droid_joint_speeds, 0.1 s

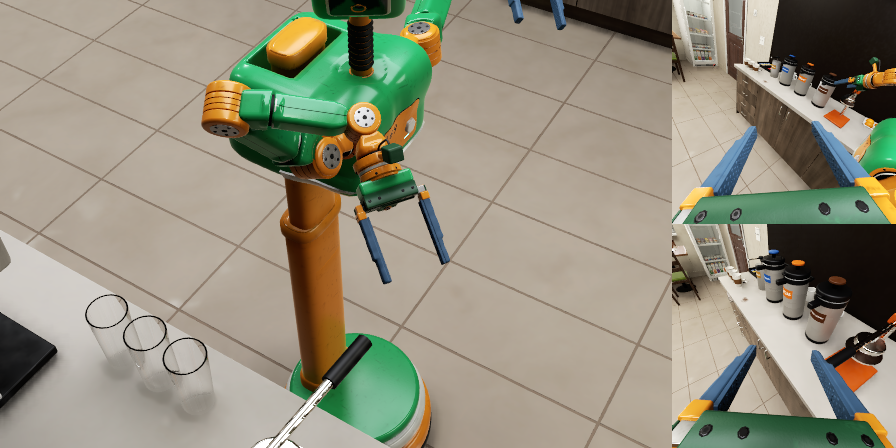R joints 27 144 8 139 -88 64 92, 343 -322 380, 69 -49 -53, -60 -80 -5, 80. L joints 98 114 -53 100 -26 86 -19, 265 273 426, 59 -74 -32, -66 -67 33, 80. Torso joints 859. Camera 732 -1047 1361, -40 55 -73, 84 55 -4

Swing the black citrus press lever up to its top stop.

[-0.78, 0.03, 0.51, -0.14, -0.12, 0.75, 0.88, 0.00, -0.01, -0.01, 0.02, -0.01, 0.00, 0.01, 0.02, 0.00, -0.004]
